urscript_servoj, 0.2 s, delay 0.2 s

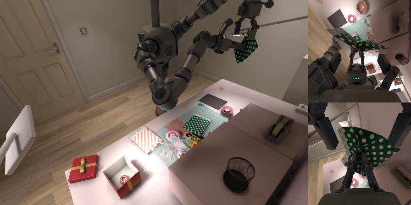R joints 64 45 -40 131 -129 62 -144, 503 -75 543, 73 63 -26, 65 -76 -1, 11. L joints 129 -12 -107 38 -48 105 90, 504 -86 592, -1 0 -100, 64 -76 0, 96. Torso joints 438. Base. Camera 529 -957 817, -44 67 -60, 87 49 -9
servoj([1.1099, 0.7793, -0.7049, 2.2900, -2.2478, 1.0775, -2.5106]) # right
rq_move(227) # right
servoj([2.2429, -0.2086, -1.8712, 0.6622, -0.8297, 1.8288, 1.5703]) # left
rq_move(0) # left
set_torso([0.438])
set_base([0.000, 0.000, 0.0000])

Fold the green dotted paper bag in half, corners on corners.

servoj([1.0989, 0.8126, -0.6560, 2.3366, -2.2079, 1.1019, -2.5040]) # right
rq_move(229) # right
servoj([2.2428, -0.2096, -1.8711, 0.6616, -0.8297, 1.8295, 1.5702]) # left
